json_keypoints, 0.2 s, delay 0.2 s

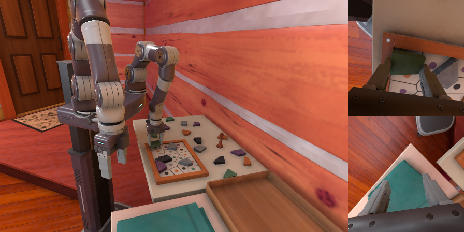R 307 -383 251, -1 0 -100, 1 100 0, 65. L 226 103 54, 0 0 -100, 81 59 0, 58. Base. Camera 608 -771 614, -28 88 -38, 94 32 5
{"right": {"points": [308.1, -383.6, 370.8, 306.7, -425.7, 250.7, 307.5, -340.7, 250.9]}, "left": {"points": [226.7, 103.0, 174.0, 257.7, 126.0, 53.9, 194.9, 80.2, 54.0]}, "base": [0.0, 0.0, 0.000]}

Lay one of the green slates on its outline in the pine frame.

{"right": {"points": [308.2, -383.2, 370.8, 307.0, -425.5, 250.7, 307.7, -340.5, 250.9]}, "left": {"points": [226.8, 103.8, 155.3, 254.3, 124.2, 35.3, 198.6, 83.8, 35.4]}, "base": [-0.2, -0.1, 0.000]}
